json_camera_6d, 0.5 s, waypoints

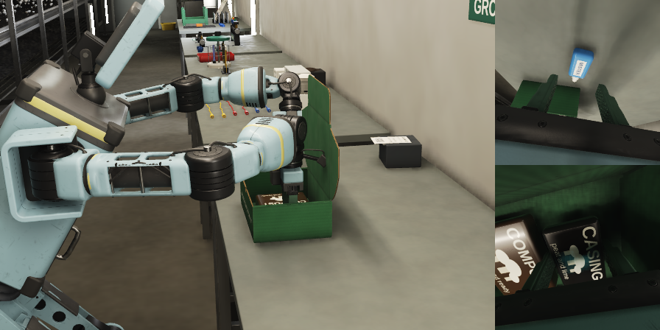R 104 116 1678, 3 96 29, 12 28 -95, 70. L 133 -37 2013, 3 96 -27, 100 -3 -1, 60. Base. Camera 635, -3 -96 -29
{"right": {"position": [0.104, 0.116, 1.678], "rotation": [0.992, -0.067, 0.109, 0.124, 0.282, -0.951], "gripper": 0.070}, "left": {"position": [0.133, -0.037, 2.013], "rotation": [0.017, 0.267, 0.964, 0.999, -0.034, -0.009], "gripper": 0.060}, "base": [0.000, 0.000, 0.000]}

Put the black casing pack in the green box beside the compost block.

{"right": {"position": [0.104, 0.136, 1.684], "rotation": [0.992, -0.069, 0.108, 0.123, 0.283, -0.951], "gripper": 0.085}, "left": {"position": [0.133, -0.038, 2.013], "rotation": [0.019, 0.267, 0.964, 0.999, -0.034, -0.010], "gripper": 0.060}, "base": [0.000, 0.000, 0.000]}
